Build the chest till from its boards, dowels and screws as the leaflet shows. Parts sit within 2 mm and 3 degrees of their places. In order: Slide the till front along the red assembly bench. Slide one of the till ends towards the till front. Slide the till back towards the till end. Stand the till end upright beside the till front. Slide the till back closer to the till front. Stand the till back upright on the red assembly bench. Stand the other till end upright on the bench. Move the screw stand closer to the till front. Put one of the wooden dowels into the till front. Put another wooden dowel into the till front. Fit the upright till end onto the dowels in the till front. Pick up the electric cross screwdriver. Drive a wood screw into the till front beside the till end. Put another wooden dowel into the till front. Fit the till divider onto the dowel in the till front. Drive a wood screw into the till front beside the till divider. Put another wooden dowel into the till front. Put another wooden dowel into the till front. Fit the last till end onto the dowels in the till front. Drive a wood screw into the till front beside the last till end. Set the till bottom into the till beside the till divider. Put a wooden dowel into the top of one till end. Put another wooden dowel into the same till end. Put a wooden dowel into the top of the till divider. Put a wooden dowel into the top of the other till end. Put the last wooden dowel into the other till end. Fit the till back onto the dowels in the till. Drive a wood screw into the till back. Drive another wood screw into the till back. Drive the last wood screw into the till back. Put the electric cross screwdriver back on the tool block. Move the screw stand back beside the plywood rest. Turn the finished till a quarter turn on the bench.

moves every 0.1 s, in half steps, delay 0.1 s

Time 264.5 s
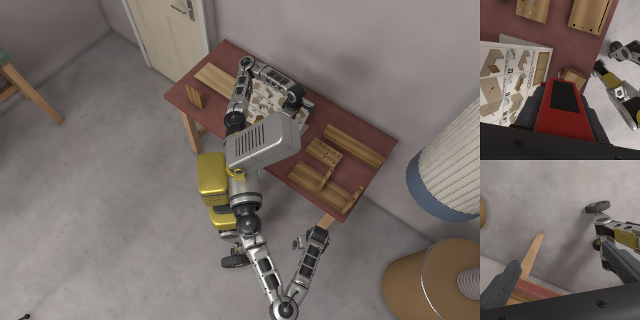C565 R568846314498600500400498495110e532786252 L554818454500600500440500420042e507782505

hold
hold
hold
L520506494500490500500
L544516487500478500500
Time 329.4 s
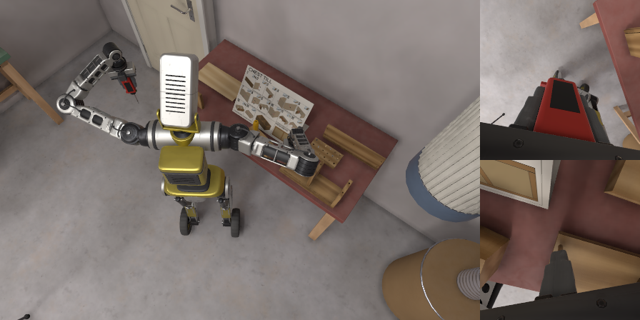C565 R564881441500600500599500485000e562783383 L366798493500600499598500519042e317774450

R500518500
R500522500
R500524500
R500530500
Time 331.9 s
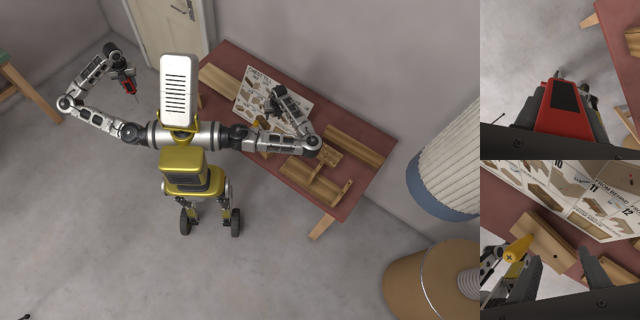C565 R530839478494600505599505516050e570786413 L366798493500600499598500519042e317773450

R351500579509472505500
R350500559509474505500
R355500546509474507500e452504636
R361498545511472507500
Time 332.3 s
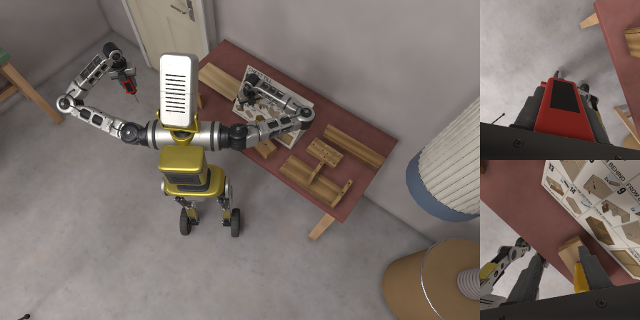C565 R497839492489599509593507537050e563788447 L366798493500600499598500519042e317773450

R368496554511472505500
R372498570511472505500
R376500583511474505500
R377500589511474505500
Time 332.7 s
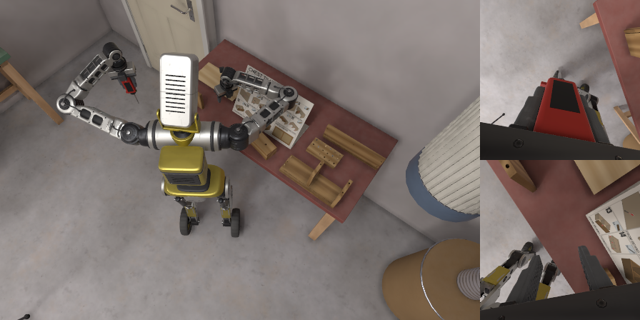C565 R468838507484598514582506556050e544789472 L366798493500600499598500519042e317774450

R381502589512472502500e395500573
R388514584512474502500e393504559
R397528576512478502500e401512544
R416558564510482503500
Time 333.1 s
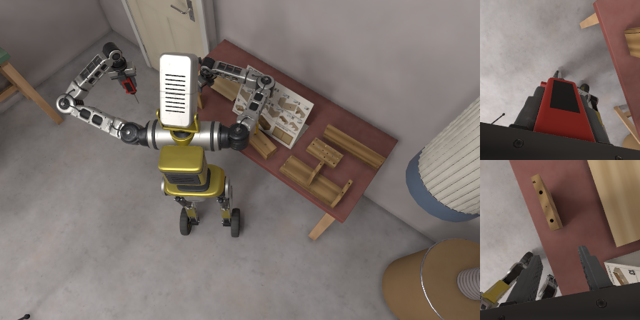C565 R443841525479596517570502572050e520790486 L366798493500600499598500519042e317773450

R436582551508486503500
R458576534506490501500
R477554521504494501500
R492528513
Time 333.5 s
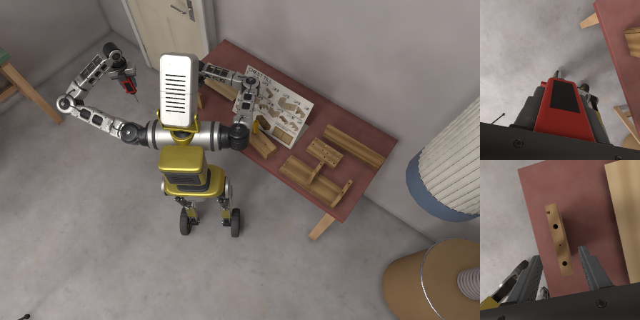C565 R432856533477595519564500577050e508798488 L366798493500600499598500519042e317773450

R501510506502500500500
R502502502
hold
R500502500
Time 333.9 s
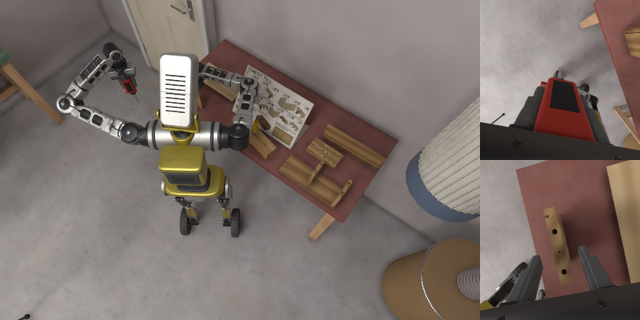C565 R432857533477595519563500577050e507799488 L366798493500600499598500519042e317773450

R500512500
R500524500
R498538500500498500500
R496550501
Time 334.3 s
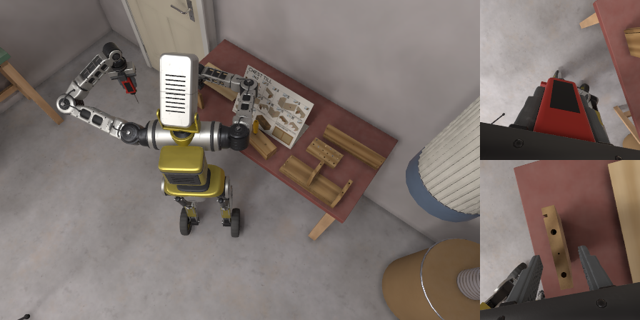C565 R432862533477595519563500578050e507801488 L366798493500600499598500519042e317773450

R495552505
R493550505
R490542503502498502500
R493532505
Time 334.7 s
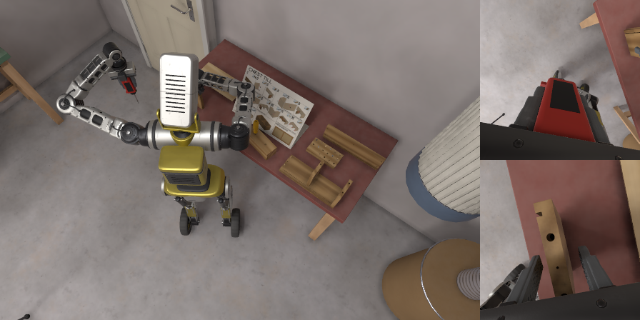C565 R430873534476595520562500578050e503807487 L366798493500600499598500519042e317773450

R497520504500500500500
R496512501
R498504500
hold
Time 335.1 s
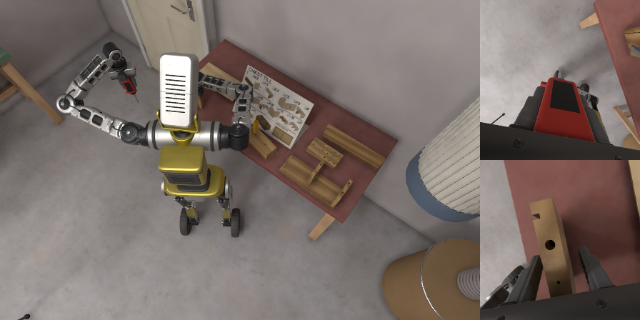C565 R429876535476595519562500578050e502808486 L366798493500600499598500519042e317773450

hold
R500500500500500500460
R500500500500500500460
R500500500500500500460
R500500498500500500482
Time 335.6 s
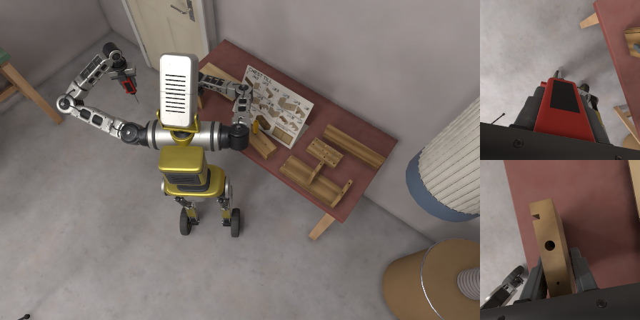C565 R429876535476595520562500578018e501808486 L366798493500600499598500519042e317773450

hold
R500496500
R500488500
R502474500
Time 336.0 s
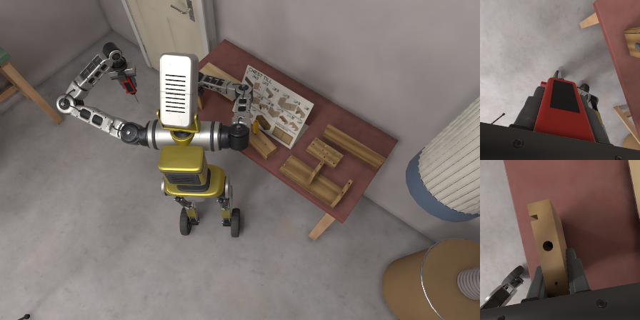C565 R429876535476595519562499578018e502808487 L366798493500600499598500519042e317774450

R502462500
R500452500
R500450498
R500460498
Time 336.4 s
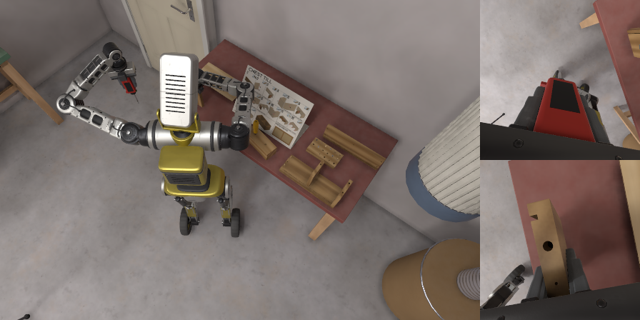C565 R429867535476595520562499578018e504803488 L366798493500600499598500519042e317773450

R500474498
R500486500
hold
hold
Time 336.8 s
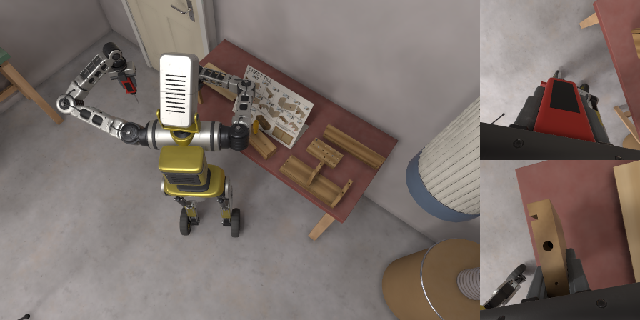C565 R429862535476595520562500578018e504802488 L366798493500600499598500519042e317774450

B499500499
B495500491
B488500477
R504498497 B480501461
L504496497 B473501448
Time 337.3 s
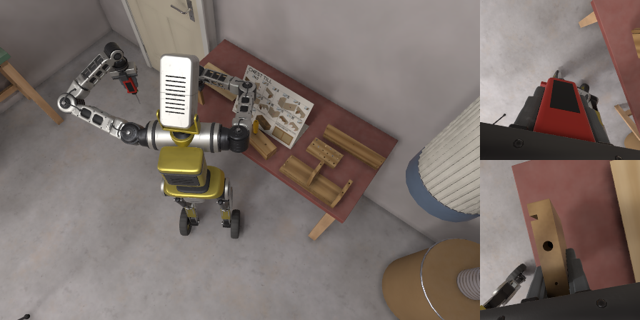C565 R435862532477595520566500575018e509802478 L370798493500600499599500515042e320774453

B469502439
R502498500 B466502434
L500498500 B466502433
B468502436
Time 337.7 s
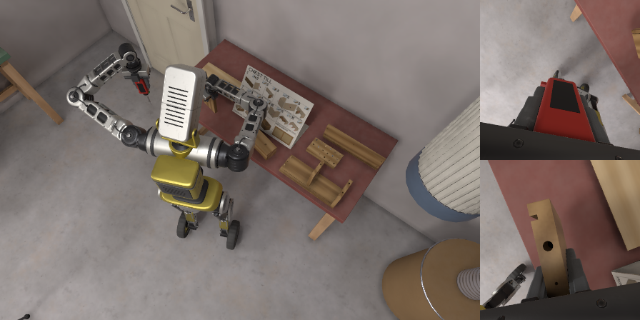C565 R455862518481595524577500563018e518802456 L384798491500600499600500498042e327773459

B472502444
B477501456
B485500471
R498500501 B494500487
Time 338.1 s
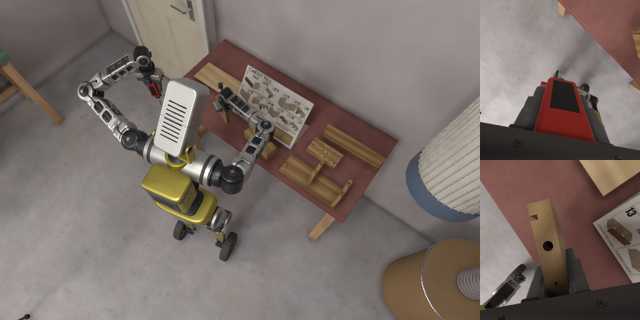C565 R474862500486595528588499548018e525802426 L399798486500600499598500480042e337773466

R497500502 L498500501
L497500502
hold
hold
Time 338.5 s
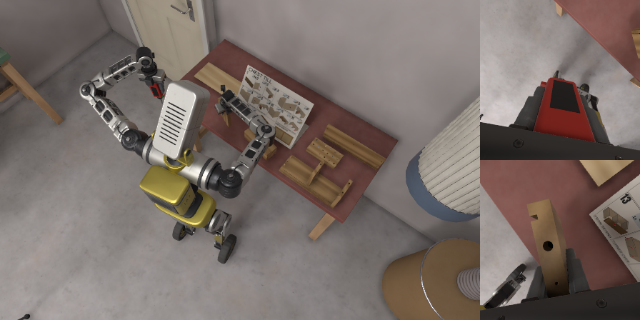C565 R474862499486595527588500547018e524802426 L400798486500600499598500478042e337774466

hold
hold
hold
hold
R509482488499494498500
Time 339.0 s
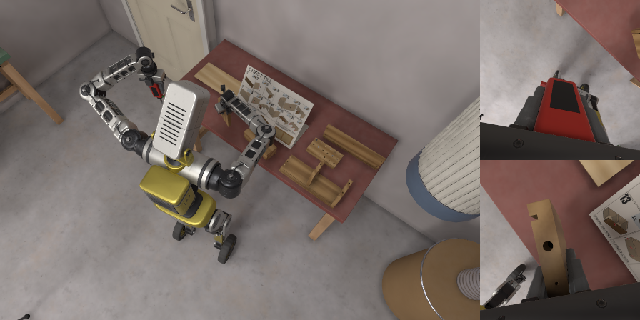C565 R474862499486595527588499547018e524802426 L400798486500600499598500479042e337774466

R518462475499488498500
R532436457498482497500
R547422439496474493500
R558430423496464493500
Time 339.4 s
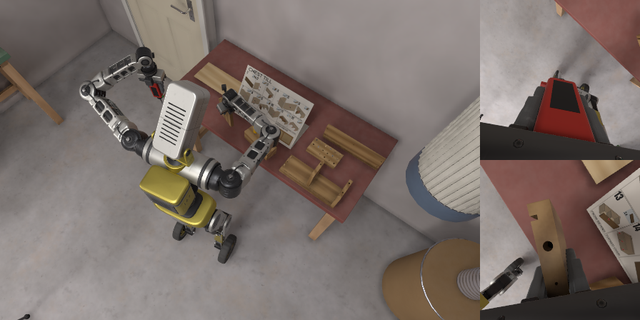C565 R478854493486596525584498554018e531797423 L400798486500600499598500478042e337774466

R565450407496458493500
R575476396493454492500
R585494390493448492500
R590502387492446495500
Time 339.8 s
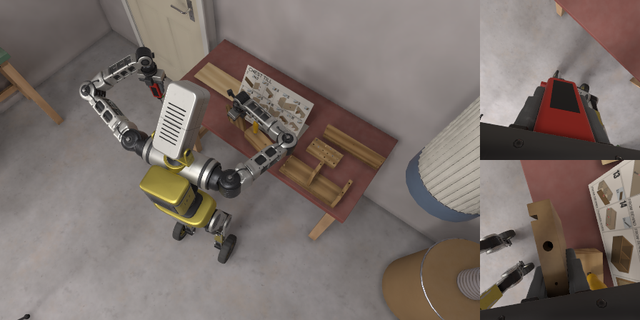C565 R493843474485597518564496577018e547791408 L400798486500600499598500478042e337774466

R591502384492446495500
R589500388493444497500
R589500397493442497500
R594502420493436500500
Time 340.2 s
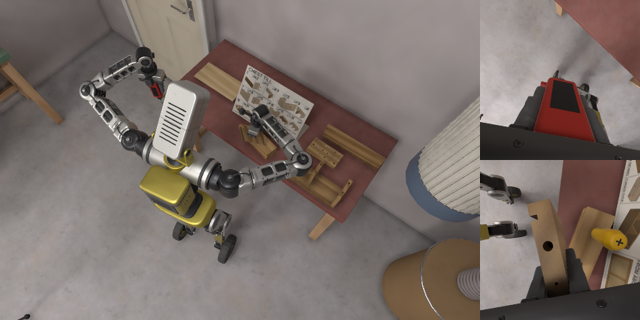C565 R513843449483598507527497596018e559791383 L400798486500600499598500478042e337774466

R598502445492428502500
R602500468491424505500e503494475
R603498482494422509500e501494497
R598512487495426510500e499500510
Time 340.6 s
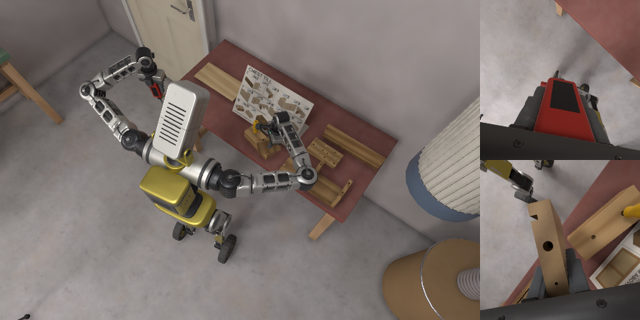C565 R537843436481598491467502594018e561790370 L400798486500600499598500478042e337773466

R587532489496434509500e498506520
R570560492495448508500
R552580497497462507500
R533570496499476505500
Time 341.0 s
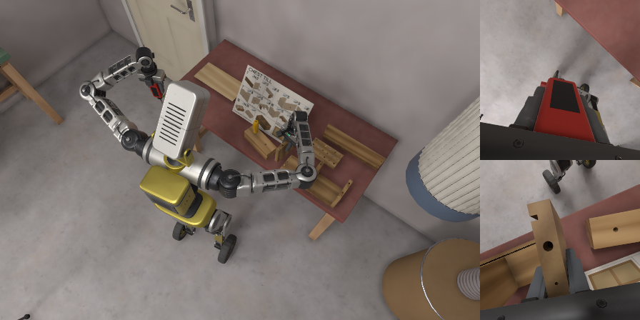C565 R554853434480596479429501570018e561793375 L400798486500600499598500478042e337774466

R521546496499486503500
R512522497500492500500
R504508500
hold
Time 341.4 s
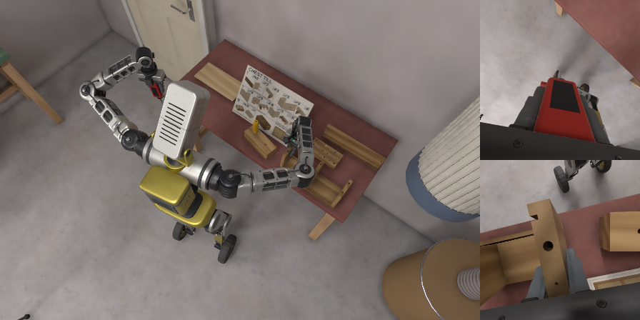C565 R559862434480595477422499563018e560795376 L400798486500600499598500478042e337774466

hold
hold
R500504500
R499512498
R501518497
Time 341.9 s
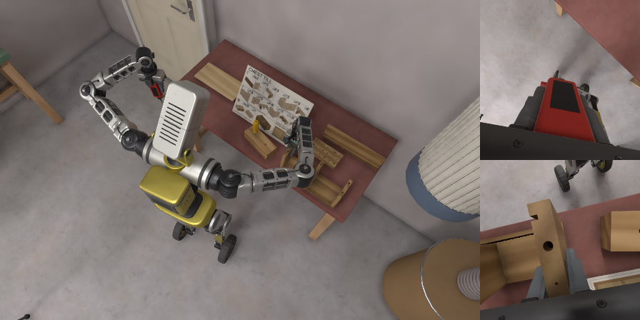C565 R559862434481595477422499563018e560796376 L400798486500600499598500478042e337774466

R501522497
R500520500
R501518502
R500514500
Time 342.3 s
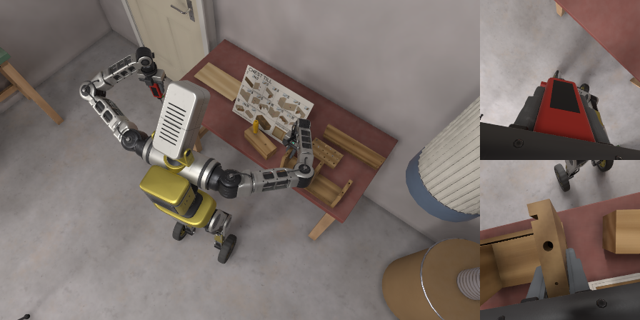C565 R559867433480595477422499563018e560797377 L400798486500600499598500478042e337774466

R499508498
R499508498
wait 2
R499512498
R499514498
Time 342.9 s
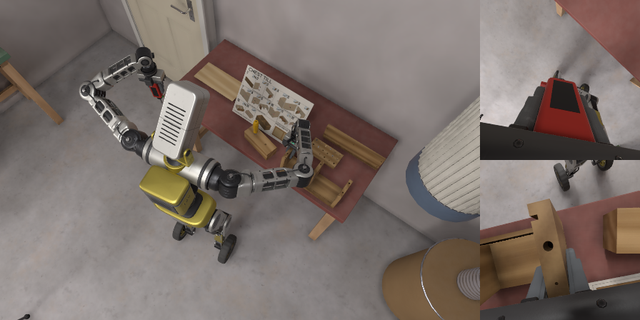C565 R559868434480595477422500563018e559798377 L400798486500600499598500478042e337774466

R499516498
hold
hold
R499512498500498500514
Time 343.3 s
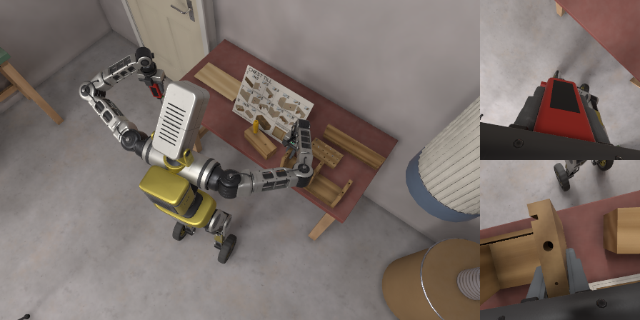C565 R559868434481595476422500563018e559798378 L400798486500600499598500478042e337774466

hold
R499508498500500500500
hold
R500498500502500499500
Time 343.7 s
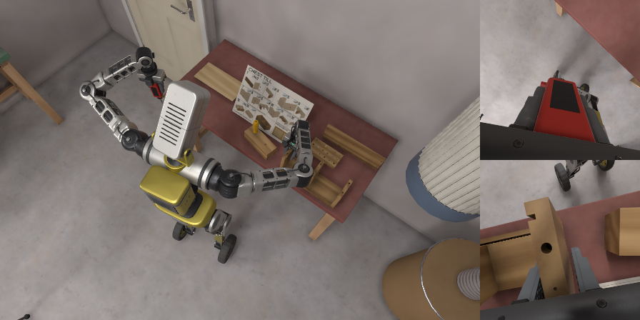C565 R558870433481595476422500563032e559799378 L400798486500600499598500478042e337774466

R500502500509500495500
R501506497516500488500
R500512496524500481500
R497518495529500475500
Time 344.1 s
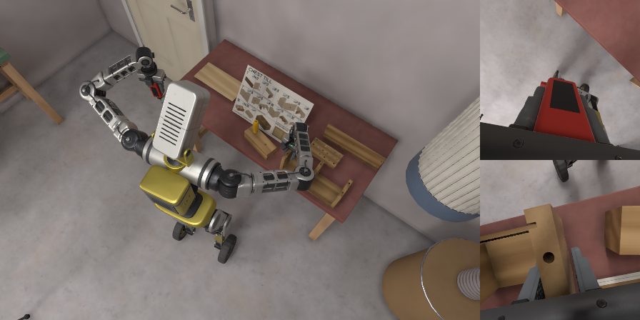C565 R558871433489599487422500563032e560798371 L400798486500600499598500478042e337774466

R496522498525500480500
R497524499514500489500
R499524498
R498532492500500500500
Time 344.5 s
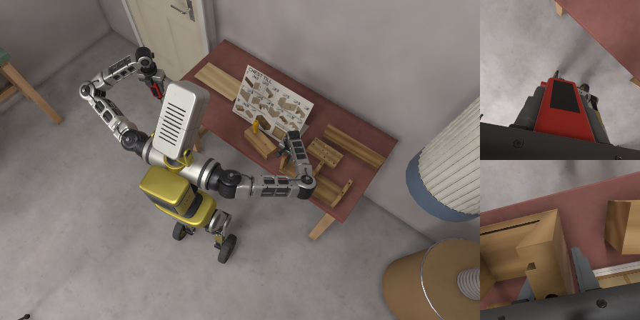C565 R558874433500600501422500563032e561797364 L400798486500600499598500478042e337774466

R498540492
R498544492
R498544492
R498546492
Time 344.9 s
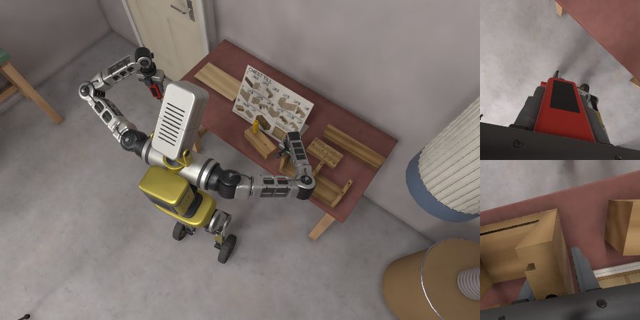C565 R558875434500600501422499563032e561798365 L399798485500600499598500478042e337774466

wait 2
R498548492
R498550492
R498554492
R498556492
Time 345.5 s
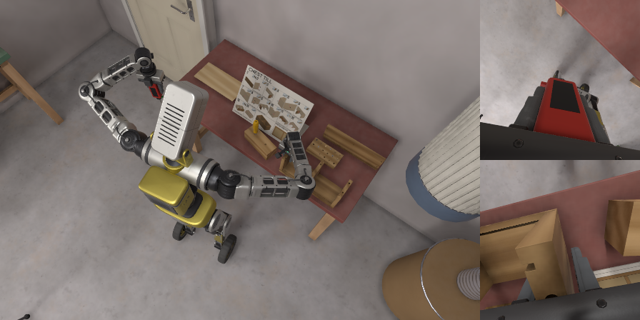C565 R558876434500600501422499563032e561798365 L399798485500600499598500478042e337774466

hold
hold
R498546492 L523492512498486501500
R496534493 L544484522498470501500
R496514493 L568472536501450502500e555458532
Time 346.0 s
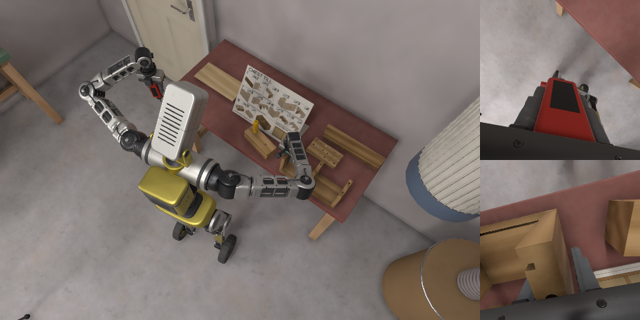C565 R558876434500600501422499563032e561798365 L402797486500600499599500486042e341772469

R495488491 L588462545501432502500e573432531
R496452493 L596456547501422502500e588428529
R500418500 L595456548503420501500e592432521
R500402500 L593462549502424499500e594438513
